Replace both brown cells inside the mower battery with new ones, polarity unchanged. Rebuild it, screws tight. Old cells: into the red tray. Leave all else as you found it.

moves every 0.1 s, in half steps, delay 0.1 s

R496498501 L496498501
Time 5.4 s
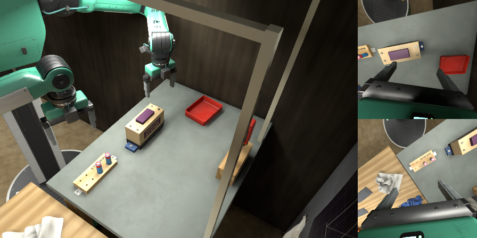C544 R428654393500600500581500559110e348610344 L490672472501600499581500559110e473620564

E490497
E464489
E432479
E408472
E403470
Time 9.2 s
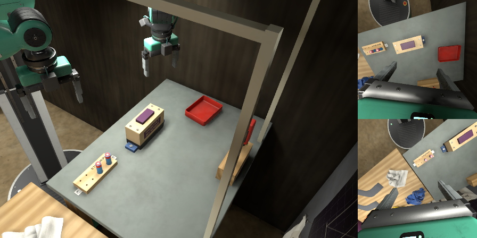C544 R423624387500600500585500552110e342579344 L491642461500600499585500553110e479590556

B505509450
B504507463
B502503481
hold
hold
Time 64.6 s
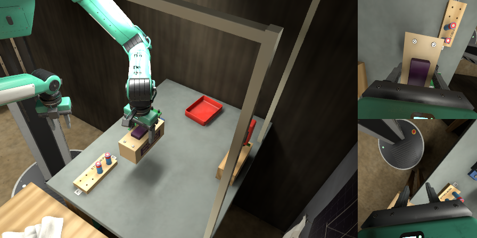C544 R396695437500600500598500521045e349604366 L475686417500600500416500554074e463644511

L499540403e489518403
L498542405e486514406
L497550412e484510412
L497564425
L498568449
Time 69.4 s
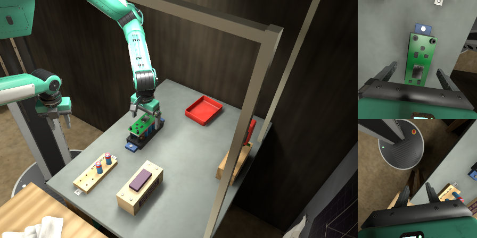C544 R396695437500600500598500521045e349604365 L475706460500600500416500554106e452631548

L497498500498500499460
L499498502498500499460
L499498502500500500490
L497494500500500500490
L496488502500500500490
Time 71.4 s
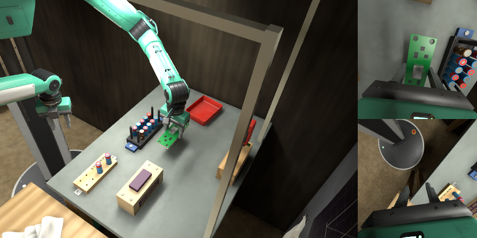C544 R396695437500600500598500521045e349604365 L507709444499600500416499554057e467635526

L511562493
L501546498500500497500
L496532502
L496516502
L497506500
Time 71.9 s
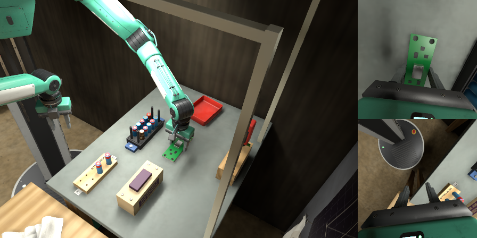C544 R396695437500600500598500521045e349604366 L511725442500600500416500554057e465640518

hold
hold
L497506500500500500533
hold
hold
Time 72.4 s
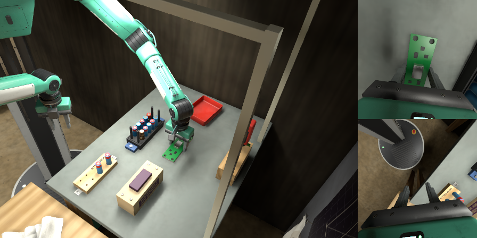C544 R396695438500600500598500521045e349604366 L511725442500600500416500554061e465640518

hold
L497504500
L496492502
L496474502
L496442505
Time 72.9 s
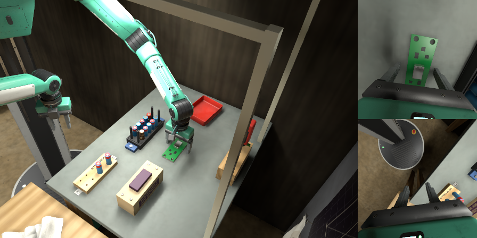C544 R396695437500600500598500521045e349604366 L511725442501600500416501554090e465640518

L488418511e520470532
L475410524
L461414535
L448426548
L440440557502500501500
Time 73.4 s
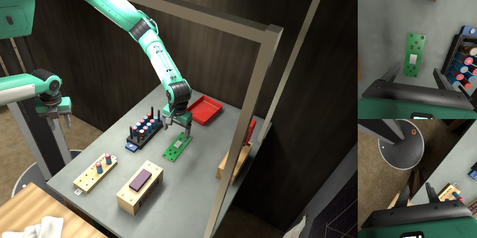C544 R396695437500600500598500521045e349604366 L507705446501600499416501554090e467633530

L431458562
L427470567
L425482570
L426490569e454472569
L438496557e460474555
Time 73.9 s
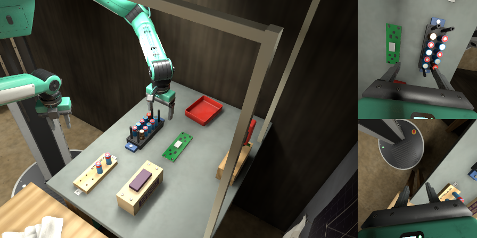C544 R396695437500600500598500521045e349604366 L489694463500600500416501554090e458624550

L450500545e466482539
L470512527e476494519
L487520510e489504504
L495516503e497506497
Le501502498
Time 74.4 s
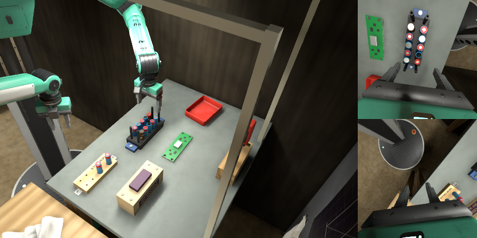C544 R396695437500600500598500521045e349604365 L478696473500600500416500554090e450621559

hold
hold
L497498500500500500460
L497498500500500500460
L497498500500500500460
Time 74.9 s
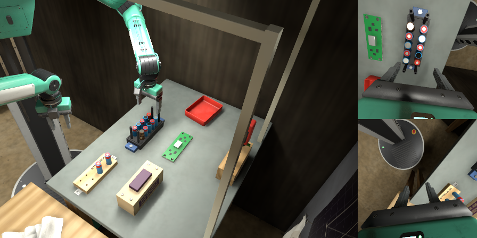C544 R396695437500600500598500521045e349604365 L478697473500600500416500554090e450621559

hold
hold
L499498502498500499460
L499498502498500499472
hold
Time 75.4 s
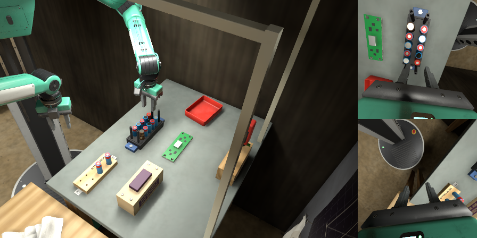C544 R396695437500600500598500521045e349604365 L478697473500600500416500554029e450621559

hold
hold
L497506500
L496520499
L496538499
L497554500
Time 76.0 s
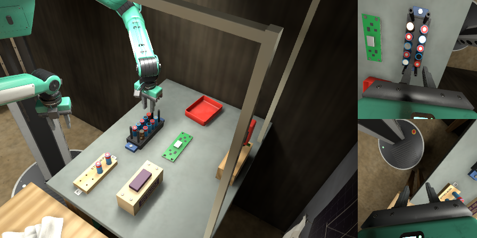C544 R396695437500600500598500521045e349604365 L478701473500600500416501554028e449622559

L497554500
L499540502
L497522503500500500500
Le507500495
L497500500
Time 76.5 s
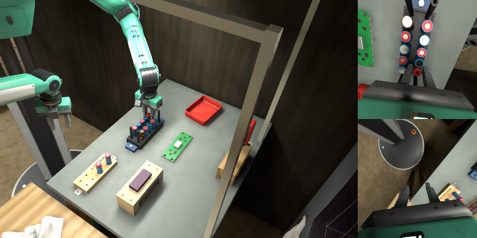C544 R396695437500600500598500521045e349604365 L478712473500600500416500554028e447627556

hold
hold
L497498500500500500472
hold
hold
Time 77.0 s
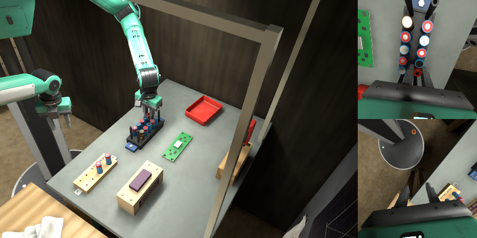C544 R396695437500600500598500521045e349604365 L478712473500600500416500554020e448627556

hold
L499488502
L499474502
L497450500
L497420500
